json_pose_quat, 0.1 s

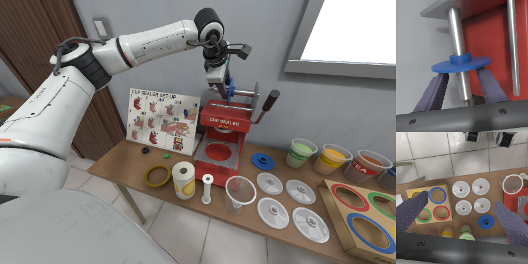R 405 -174 436, 0 0 -100, 0 100 0, 128. L 653 255 331, 66 1 -76, -74 -21 -64, 52. Base. Head 34 37. Camera 142 49 520, 66 45 -60, 56 -83 0
{"right": {"position": [0.405, -0.174, 0.436], "rotation": [0.001, 0.000, 1.000, 0.000], "gripper": 0.128}, "left": {"position": [0.653, 0.255, 0.331], "rotation": [0.223, -0.730, 0.587, -0.270], "gripper": 0.052}, "base": [0.000, 0.000, 0.000], "head": [0.599, 0.648]}

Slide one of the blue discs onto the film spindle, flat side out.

{"right": {"rotation": [0.000, 0.000, 1.000, 0.000]}, "left": {"position": [0.664, 0.215, 0.331], "rotation": [0.224, -0.730, 0.587, -0.270]}}
